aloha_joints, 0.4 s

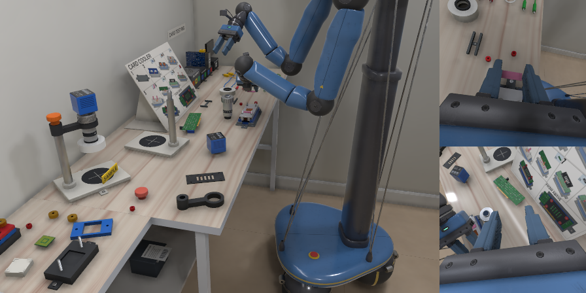R joints 18 13 128 52 -111 141, 508 -179 257, 44 63 -64, 82 -57 0, 40. L joints -29 4 109 47 -92 119, 372 -129 108, -14 -75 -64, -98 18 0, 35. Torso joints 706. Base. Camera 387 1491 646, 7 -89 -45, -100 -7 -2
[-0.502, 0.066, 1.911, 0.813, -1.603, 2.082, 0.37, 0.306, 0.230, 2.239, 0.902, -1.938, 2.456, 0.43, 0.706, 0.000, 0.000, 0.000]

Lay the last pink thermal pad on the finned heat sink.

[-0.356, 0.009, 1.921, 0.866, -1.686, 1.942, 0.35, 0.306, 0.230, 2.239, 0.902, -1.938, 2.456, 0.43, 0.706, 0.000, 0.000, 0.000]
